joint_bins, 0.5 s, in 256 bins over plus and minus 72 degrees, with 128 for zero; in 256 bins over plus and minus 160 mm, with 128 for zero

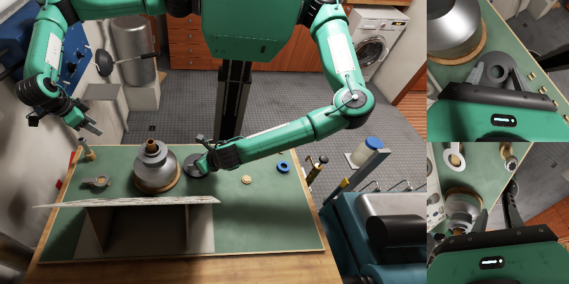R joints 61 79 -72 97 -75 91 -116, 457 -485 1095, -28 31 -91, -74 -67 0, 48. L joints 73 9 -111 81 -61 45 -75, 458 -135 954, -39 -51 -76, -79 61 0, 65. Torso joints 835. Base. Camera 980 -78 1685, -65 0 -76, -7 100 6

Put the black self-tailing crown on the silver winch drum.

128 128 128 128 128 128 128 111 127 127 128 127 128 128 127 97 128 128 128 128
